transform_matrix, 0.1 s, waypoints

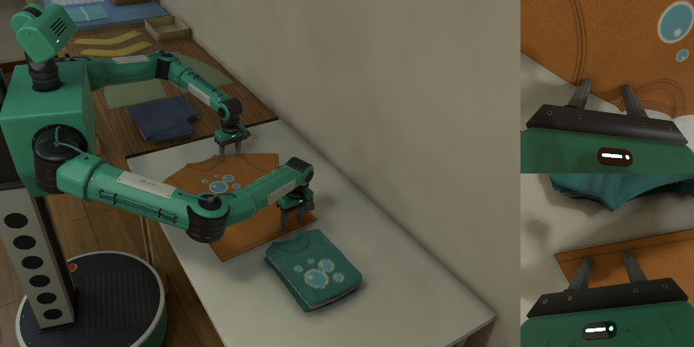R 724 -264 14, 0 0 -100, -96 -28 0, 56. L 607 137 15, 0 -1 -100, -96 -30 0, 56. Base. Camera 284 -1257 1045, 24 75 -61, 96 -28 4
right matrix: 0.278 -0.961 -0.004 0.724 -0.961 -0.278 0.003 -0.264 -0.004 0.003 -1.000 0.014; gripper: 0.056
left matrix: 0.297 -0.955 -0.001 0.607 -0.955 -0.297 -0.006 0.137 0.006 0.003 -1.000 0.015; gripper: 0.056
base: 0.000 0.000 0.000

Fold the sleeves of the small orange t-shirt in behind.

right matrix: 0.285 -0.959 -0.004 0.723 -0.959 -0.285 0.000 -0.265 -0.001 0.004 -1.000 0.009
left matrix: 0.297 -0.955 -0.002 0.607 -0.955 -0.297 -0.006 0.137 0.005 0.004 -1.000 0.012
